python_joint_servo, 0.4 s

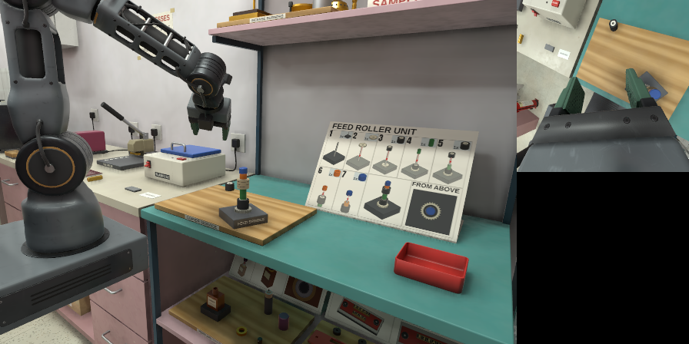R joints 32 -9 130 54 59 88, 410 -64 1116, 53 49 -69, 56 -81 -15, 67. Torso joints 508. Base. Camera -189 -694 1208, 77 60 -23, 62 -78 2
arm.servo_j([0.559, -0.153, 2.260, 0.950, 1.034, 1.528])
arm.gripper.move(0.067)
torso.move(0.508)
base.move(0.000, 0.000, 0.000)

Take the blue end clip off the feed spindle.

arm.servo_j([0.612, -0.134, 2.209, 0.796, 0.830, 1.737])
arm.gripper.move(0.048)
